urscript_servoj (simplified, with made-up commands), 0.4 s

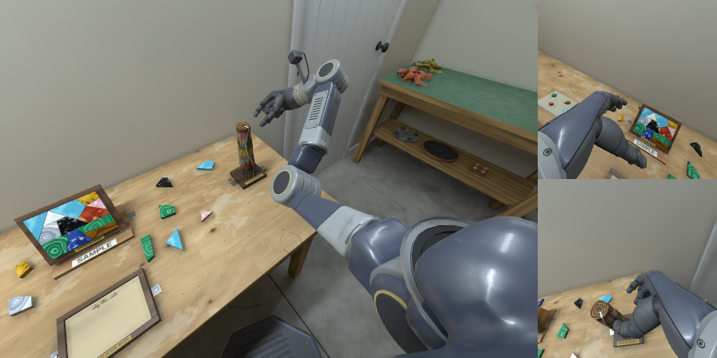R joints -1 69 41 63 12 -104 5, 649 -208 1055, -4 78 -63, 99 -6 -14, 39, tips 15 10 124, 15 83 125, 6 44 74, -10 41 66, -22 40 59. L joints 98 45 -32 130 62 -97 65, 361 422 1086, 66 -38 -64, -50 -87 0, 96, tips 15 12 123, 21 -106 124, 4 -106 125, -13 -107 122, -28 -104 102. Torso joints 536. Base. Head -21 48. Camera 107 -28 1396, 62 -24 -74, -36 -93 0
right: servoj([-0.0165, 1.2101, 0.7204, 1.1070, 0.2130, -1.8123, 0.0932])
right: rq_move(152)
right: set_thumb([0.015, 0.010, 0.124])
right: set_index([0.015, 0.083, 0.125])
right: set_middle([0.006, 0.044, 0.074])
right: set_ring([-0.010, 0.041, 0.066])
right: set_little([-0.022, 0.040, 0.059])
left: servoj([1.7092, 0.7770, -0.5517, 2.2704, 1.0839, -1.6984, 1.1392])
left: rq_move(0)
left: set_thumb([0.015, 0.012, 0.123])
left: set_index([0.021, -0.106, 0.124])
left: set_middle([0.004, -0.106, 0.125])
left: set_ring([-0.013, -0.107, 0.122])
left: set_little([-0.028, -0.104, 0.102])
set_torso([0.536])
set_base([0.000, 0.000, 0.0000])
set_head([-0.3701, 0.8356])

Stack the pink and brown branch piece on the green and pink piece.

right: servoj([0.1391, 1.3545, 0.6986, 0.8176, 0.2051, -1.7357, 0.0447])
right: rq_move(153)
right: set_index([0.015, 0.084, 0.125])
right: set_little([-0.021, 0.039, 0.060])
